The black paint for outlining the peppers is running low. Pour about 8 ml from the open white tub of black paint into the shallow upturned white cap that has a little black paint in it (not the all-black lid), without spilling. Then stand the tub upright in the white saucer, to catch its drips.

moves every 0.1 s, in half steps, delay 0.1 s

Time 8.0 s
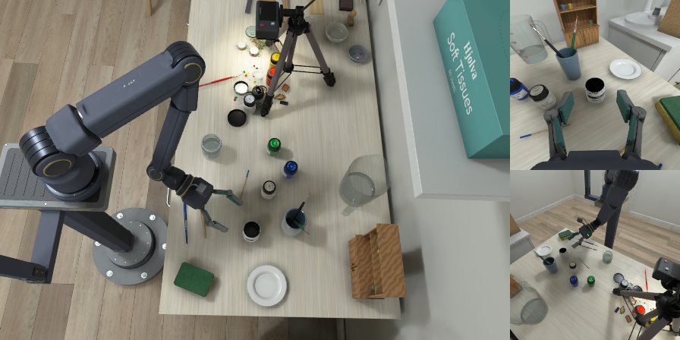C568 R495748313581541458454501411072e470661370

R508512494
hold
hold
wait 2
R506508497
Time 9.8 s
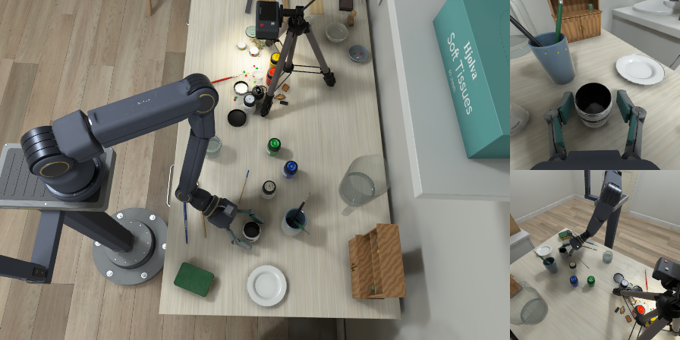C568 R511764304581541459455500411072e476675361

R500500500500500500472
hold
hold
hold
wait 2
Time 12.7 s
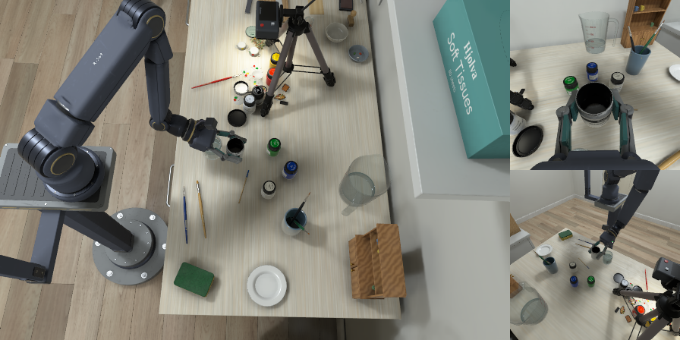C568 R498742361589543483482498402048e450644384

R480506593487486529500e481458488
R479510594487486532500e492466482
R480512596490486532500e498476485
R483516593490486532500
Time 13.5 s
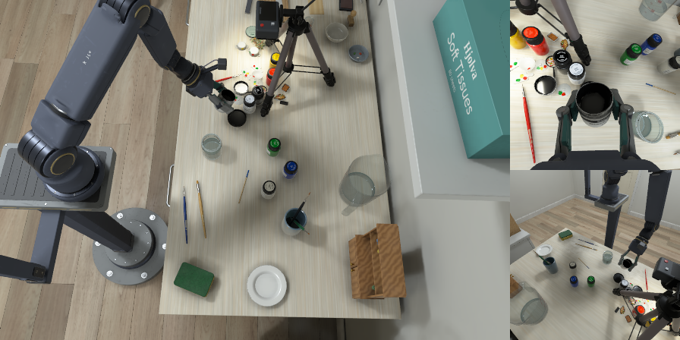C568 R489747403565575489507479402048e446635381

R499536575493492529500
R507536558493494523500
R513532539492496517500
R514524521495498512500
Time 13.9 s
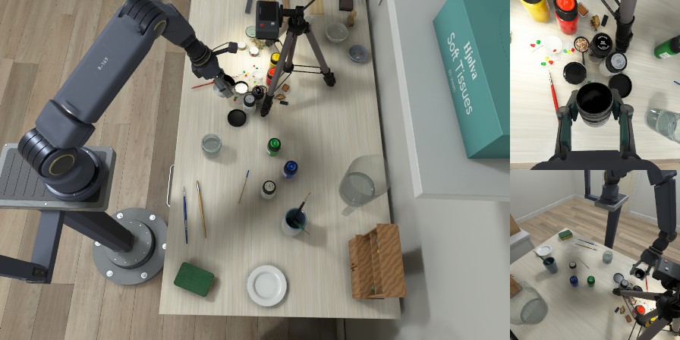C568 R488755420548587487518476405048e452646383

R510516509496500507500
R507508504499500504500
hold
hold
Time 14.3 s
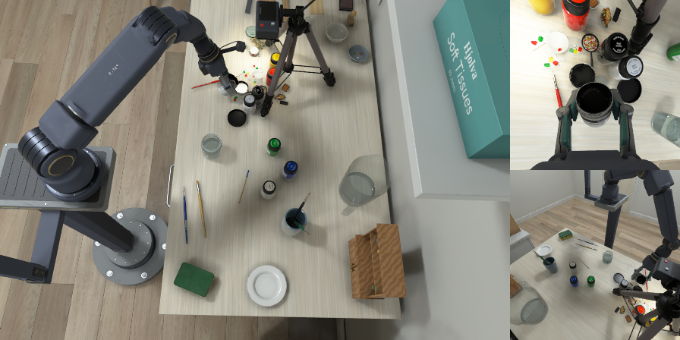C568 R491759423542590485520474405048e456652383

hold
hold
hold
hold
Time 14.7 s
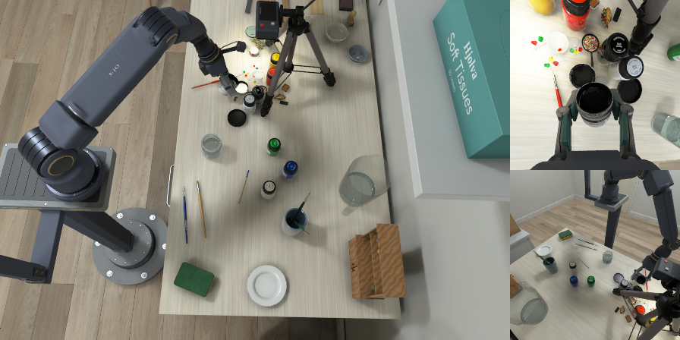C568 R491759423542590485520475405048e456652383

hold
hold
hold
hold
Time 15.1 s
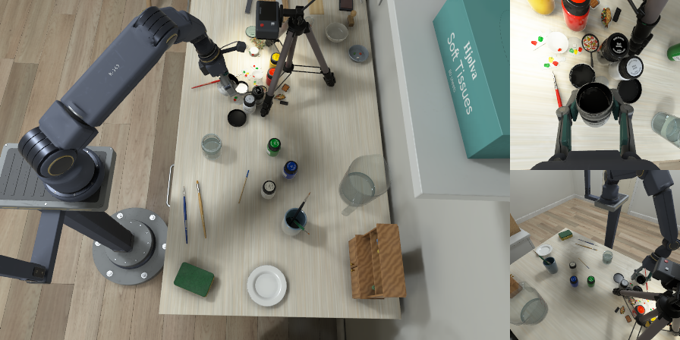C568 R491759423542590485520475405048e456652383

hold
hold
hold
hold
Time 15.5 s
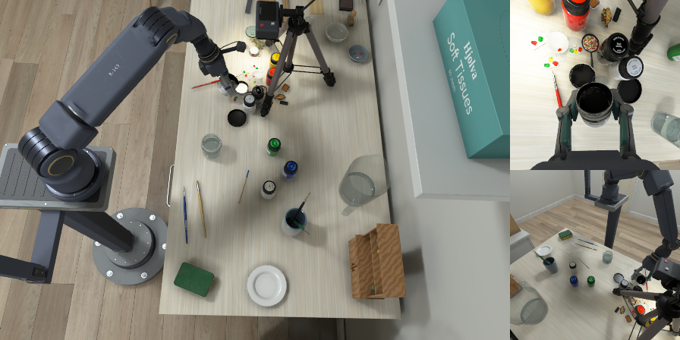C568 R491759423542590485520475405048e456652383

hold
hold
hold
hold
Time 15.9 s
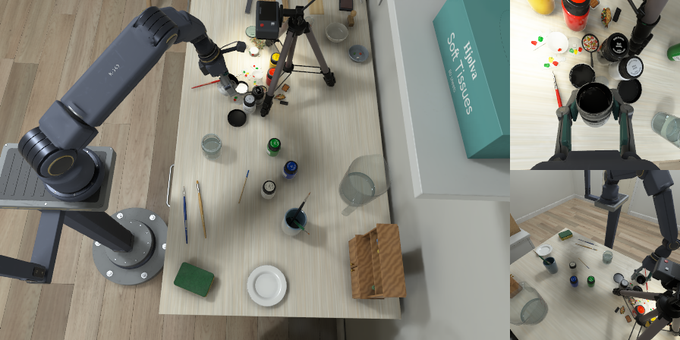C568 R491759423542590485520475405048e456652383

hold
hold
hold
hold
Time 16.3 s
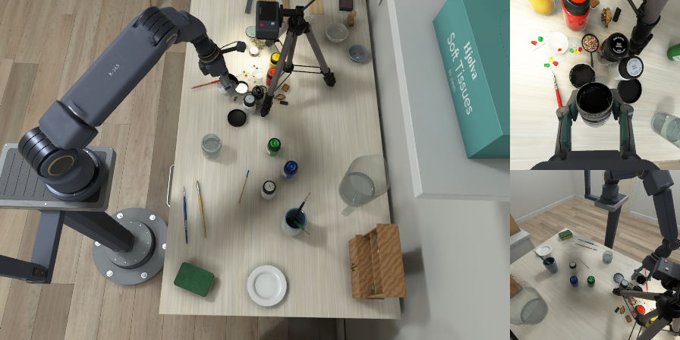C568 R491759423542590485520475405048e456652383

hold
hold
hold
hold
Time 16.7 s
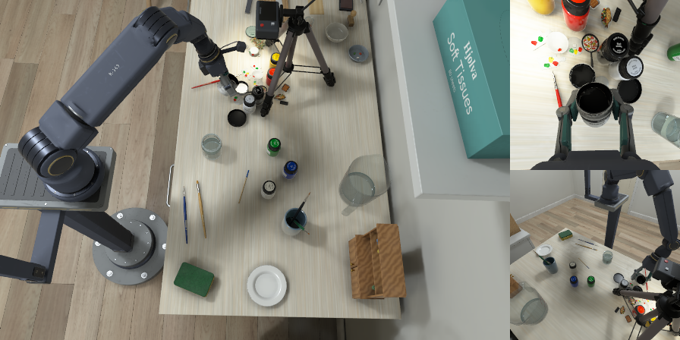C568 R491759423542590485520475405048e456652383

hold
hold
hold
hold
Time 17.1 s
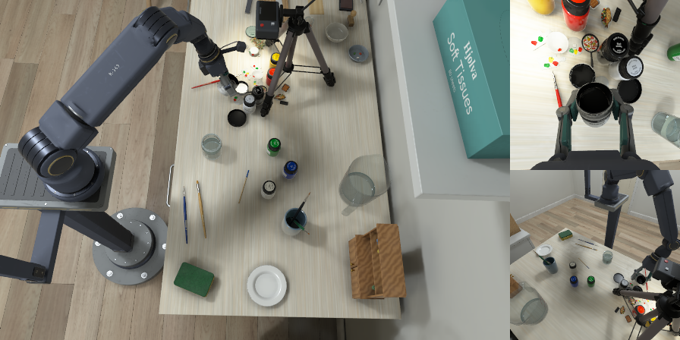C568 R491759423542590485520475405048e456652383

hold
hold
hold
hold
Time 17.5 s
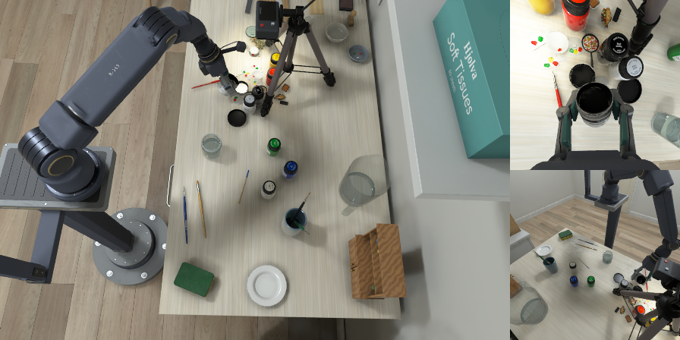C568 R491759423542590485520475405048e456652383

hold
hold
hold
hold
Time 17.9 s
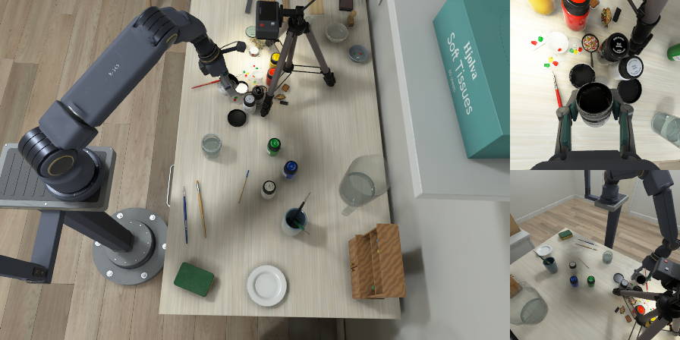C568 R491759423542590485520475405048e456652383

hold
hold
hold
hold
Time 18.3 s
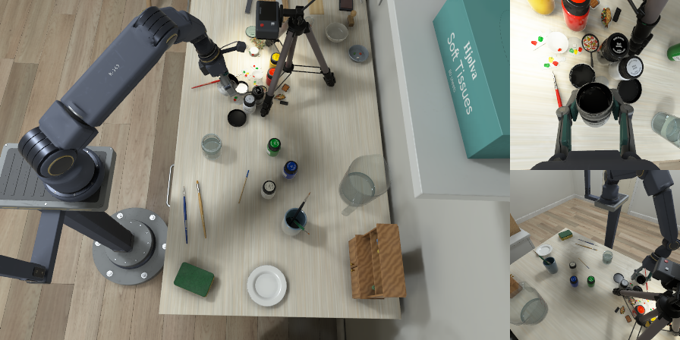C568 R491759423542590485520475405048e456652383

hold
hold
hold
hold
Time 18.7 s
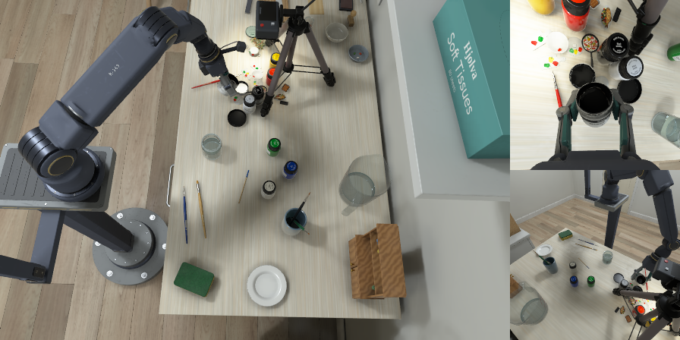C568 R491759423542590485520475405048e456652383

hold
hold
R501502501497500503500
R503506503495500509500
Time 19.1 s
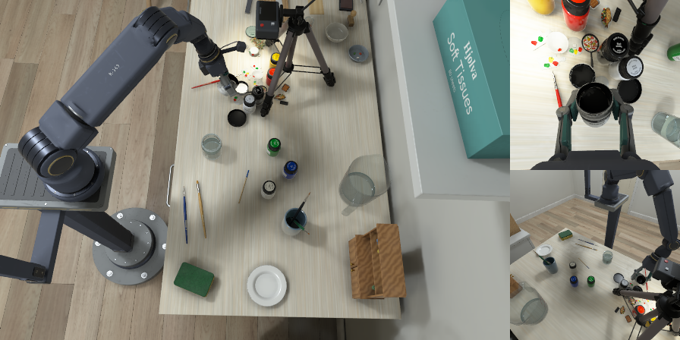C568 R491759423542590485520475405048e456652383

R510506507492500515500
R517506508491500519500
R516506506491500522500
R512504505490500523500
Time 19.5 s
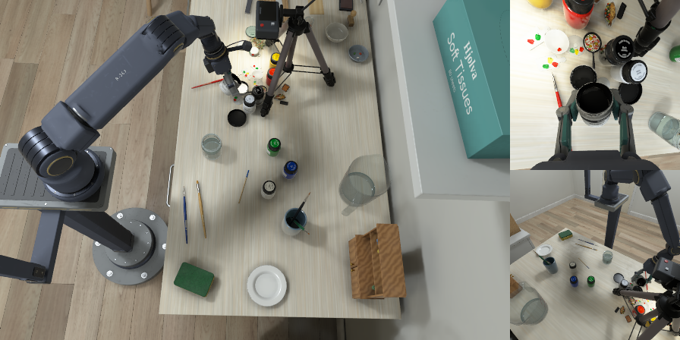C568 R493760424533592480523471407048e459658382

R506504503488500522500
R503504500490500520500
R501504501491500519500
R500502500491500516500
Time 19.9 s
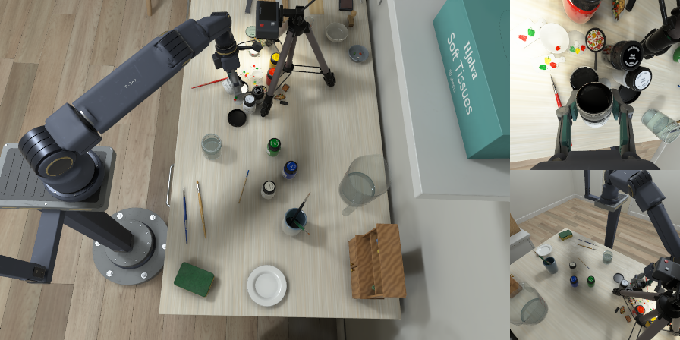C568 R494761425517594472528468410048e462668382

R499502501493500513500
R500502500496500507500
hold
hold
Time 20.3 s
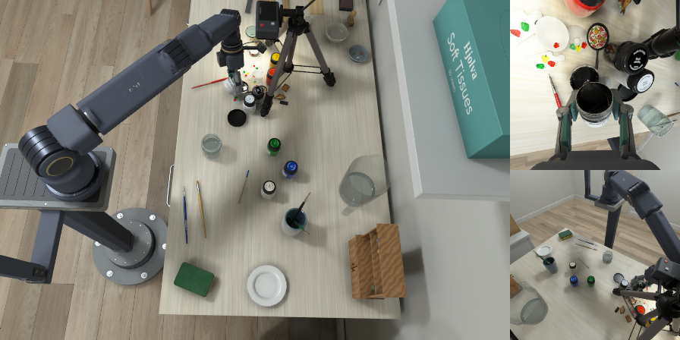C568 R495762425507594467531466411048e461675383

R500500500500500500500
hold
hold
hold
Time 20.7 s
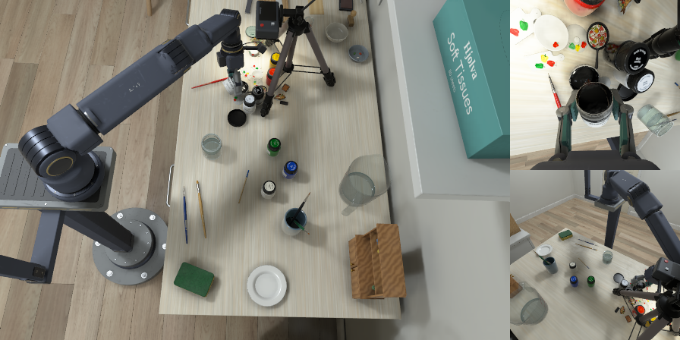C568 R495762425507594467531466411048e461675383

hold
hold
hold
hold
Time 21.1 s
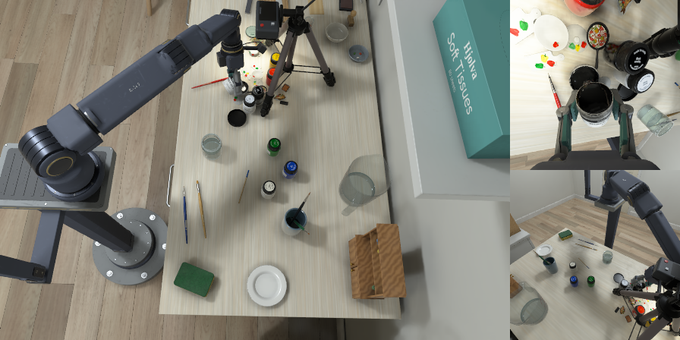C568 R495762425507594467531466411048e461675383

hold
hold
hold
hold
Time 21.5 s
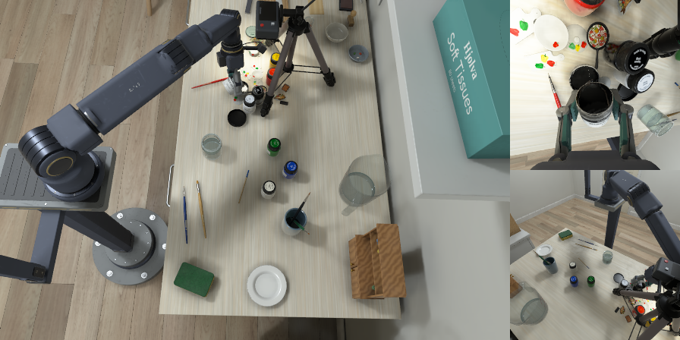C568 R495762425507594467531466411048e461675383

hold
hold
hold
hold
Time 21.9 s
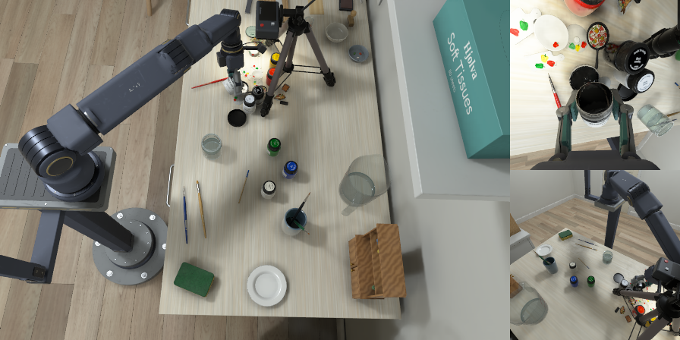C568 R495762425507594467531466411048e461675383

hold
hold
hold
hold
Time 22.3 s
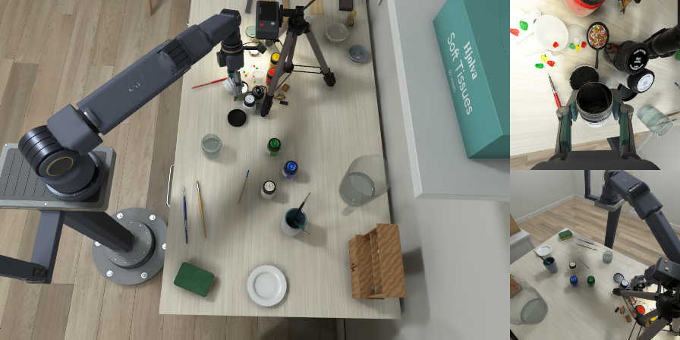C568 R495762425507594467531466411048e461675383

R501498501505500491500
R501496501510500480500
R500494500514500472500
R499492499514500470500
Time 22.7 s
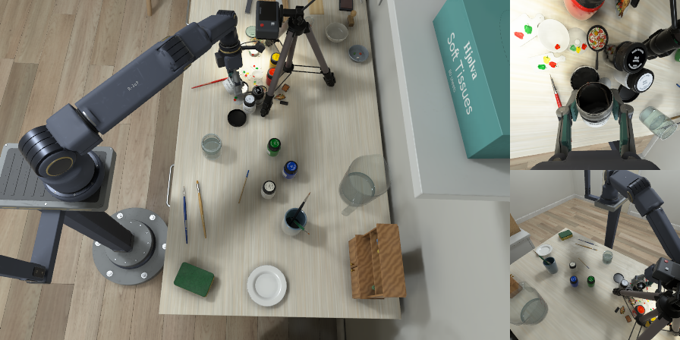C568 R495761425514594470529467410048e462670382

R499492499516502468500
R500492500516504468500
R499486501516510468500
R500482503514518467500
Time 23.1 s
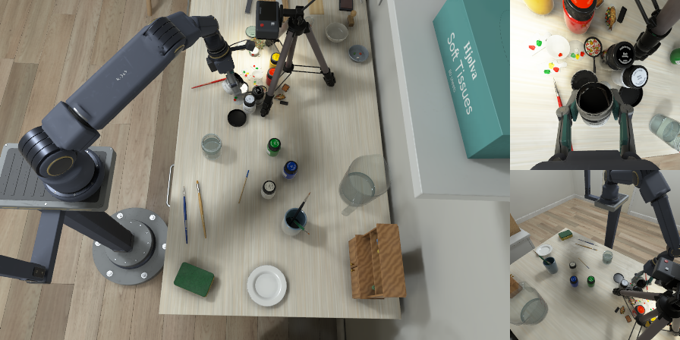C568 R494760425537591481520473406048e458657383

R499486504513524465500
R499494504511528467500
R500496503508530467500e472520528
R499498501507530466500e485534522
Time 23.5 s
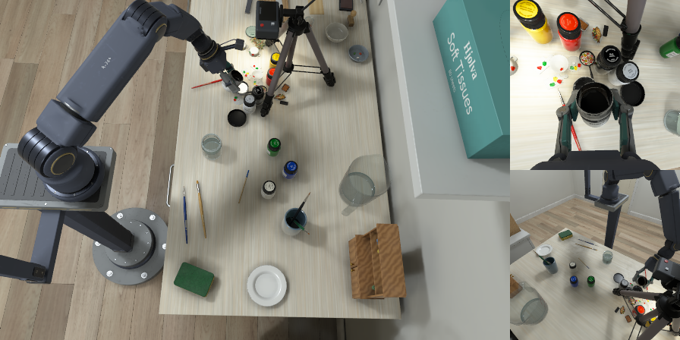C568 R494757425556581482498480402048e449654389

R496500502506530464500e491544519
R496500502504530466500e491554519
R496500502501528466500e492562517
R497502503500528465500e489574517
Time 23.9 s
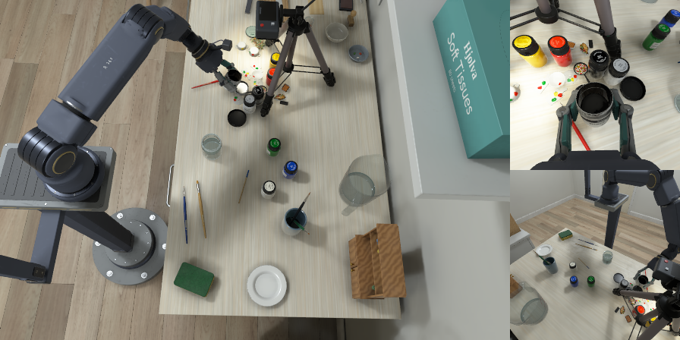C568 R494757426570566471472488405048e446663394

R500502503499528466500e486582515
R501502501497524470500e483586509
R501502501496518478500e483572506
R503502500498512485500e483552504
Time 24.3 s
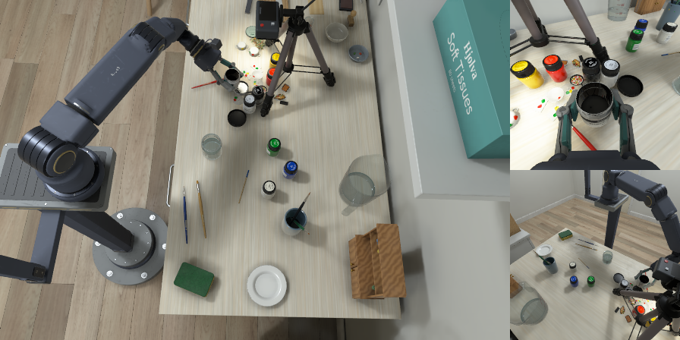C568 R494757426576547455451497413048e443680397

R503502500500506492500e490526502
hold
hold
hold
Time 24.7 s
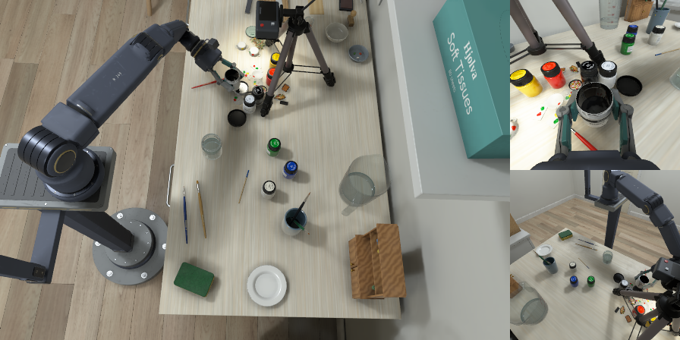C568 R494757426577541450445500416048e441687397

hold
hold
hold
hold
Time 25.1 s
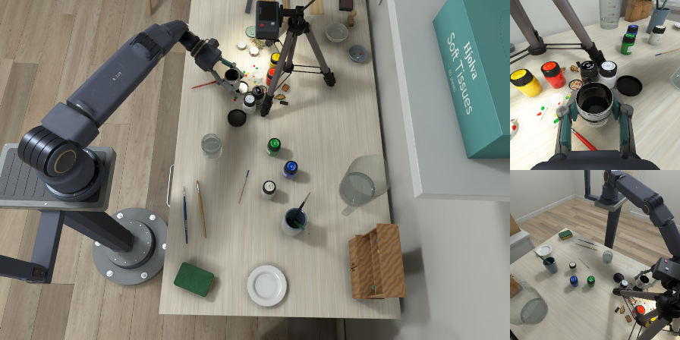C568 R494757426577541450446500416048e441687397

hold
hold
hold
hold
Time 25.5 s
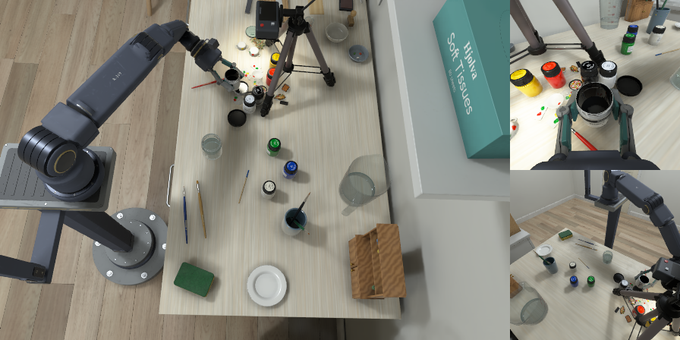C568 R494757426577541450446500416048e441687397

R498488493e513488495
R498474485500502500500e526470489
R497462465500504500500e537446483
R495456441500506500500e541428476
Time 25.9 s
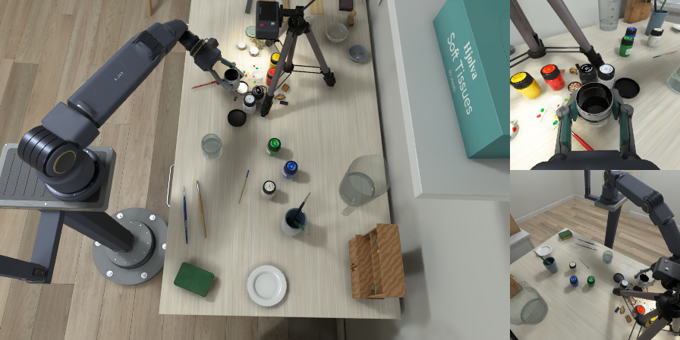C568 R494755425577541450445500416048e444684396

R491458418499508501500e540416471
R489462403499510501500
R490470396500512500500
R491476394499512499500
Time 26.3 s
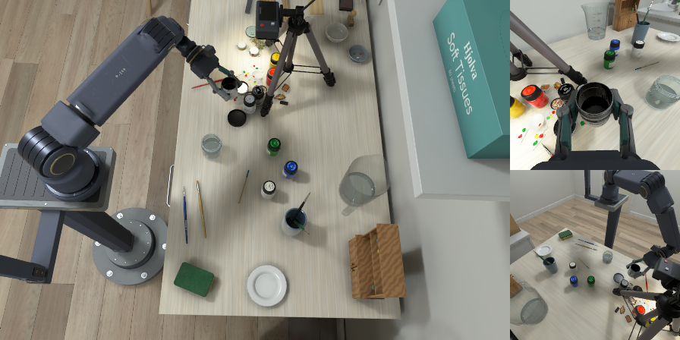C568 R492746408574541447442500419048e453666390

R494482391497510500500
R497486391499510501500e531460455
R497490391500510500500e532466453
R498492392500510500500e528472455
